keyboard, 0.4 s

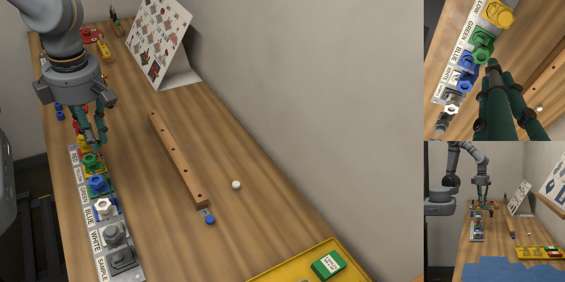R -244 497 511, 2 100 1, -17 -1 99, 21. Base. Camera 672, 3 69 73, 100 -4 0

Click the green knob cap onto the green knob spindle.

> a17 f14 s8 e1 x21
